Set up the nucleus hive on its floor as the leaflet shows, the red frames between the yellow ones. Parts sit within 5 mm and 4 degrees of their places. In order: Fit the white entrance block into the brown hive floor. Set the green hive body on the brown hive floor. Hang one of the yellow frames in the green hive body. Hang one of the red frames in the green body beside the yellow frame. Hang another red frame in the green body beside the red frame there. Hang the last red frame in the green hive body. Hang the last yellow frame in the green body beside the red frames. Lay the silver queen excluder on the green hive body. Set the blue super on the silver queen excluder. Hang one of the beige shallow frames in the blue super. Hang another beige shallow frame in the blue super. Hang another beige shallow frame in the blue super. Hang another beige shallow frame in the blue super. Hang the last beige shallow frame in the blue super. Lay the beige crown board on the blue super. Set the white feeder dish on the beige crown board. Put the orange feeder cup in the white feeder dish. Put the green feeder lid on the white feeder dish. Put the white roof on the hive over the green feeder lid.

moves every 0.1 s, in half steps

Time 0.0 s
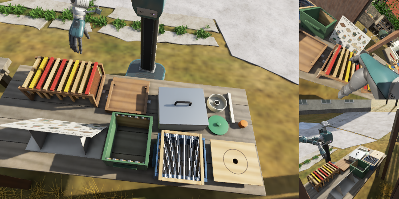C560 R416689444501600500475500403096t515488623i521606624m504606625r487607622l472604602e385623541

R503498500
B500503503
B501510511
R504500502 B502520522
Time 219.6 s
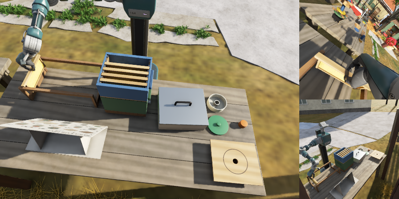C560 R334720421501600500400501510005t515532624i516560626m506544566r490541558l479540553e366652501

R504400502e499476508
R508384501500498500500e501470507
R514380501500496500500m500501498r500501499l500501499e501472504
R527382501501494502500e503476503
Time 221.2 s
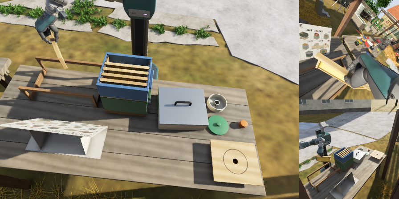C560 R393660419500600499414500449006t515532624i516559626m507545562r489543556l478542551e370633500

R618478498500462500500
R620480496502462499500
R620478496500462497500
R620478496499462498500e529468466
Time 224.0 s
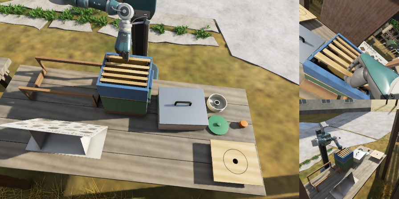C560 R479683415501600500489500401006t515532624i516559626m507545562r489543556l478542551e401624461

R503516503
R503506503
hold
hold
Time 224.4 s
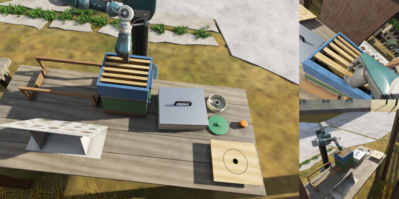C560 R479684415501600500489500401006t515532624i516559626m507545562r489543556l478542551e401626460

R503496500
R502496499
R502500499
R501506502
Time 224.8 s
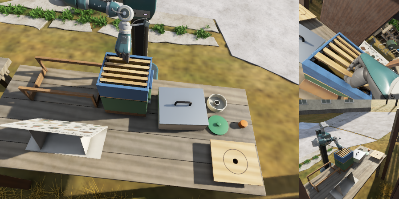C560 R479684415501600500489500401006t515532624i516559626m507545562r489543556l478542551e401626460

hold
hold
hold
Rt500498500i500502500
Rt500496500
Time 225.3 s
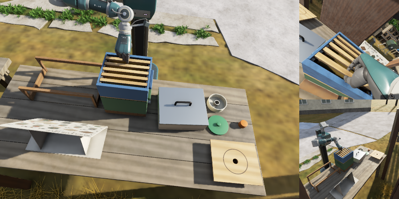C560 R479685415501600500489500401007t515531624i516561626m507545562r489543556l478542551e401626460

Ri500502500
Rt499496500i499502500
R503500503i499502500
Rt499496501i499503500
Ri500502500
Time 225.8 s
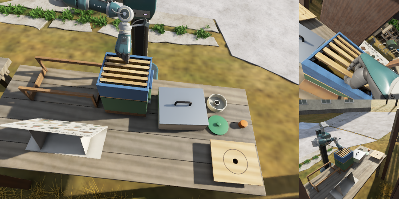C560 R479685415501600500489500401009t515530623i515564626m507545562r489543556l478542551e401626460

Rt500496502i500501500
Rt500497502
hold
hold
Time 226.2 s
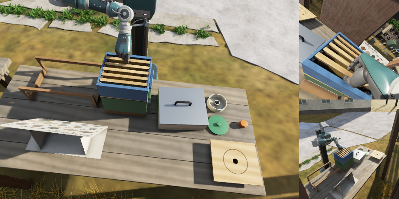C560 R479684415501600500489500401009t515530625i515564626m507545562r489543556l478542551e401626460

Rt501497500
Rt501497499
R501496502t501497498
R503486503t501497497
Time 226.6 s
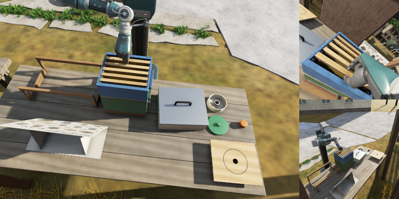C560 R479684415501600501489501401009t515530624i515564626m507545562r489543556l478542551e401626460

R503468503t500496498
R504456502t499498500
R503454500t499501502i503502500
R503462500t499503502i504502500
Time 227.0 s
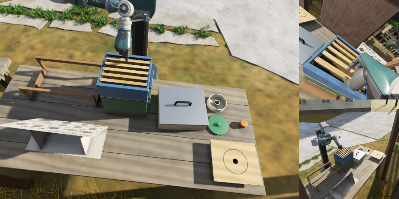C560 R479678415501600500489500401013t515527622i515565626m507545562r489543556l478542551e401623462

R501476502i505502500
Rt500502501
hold
hold
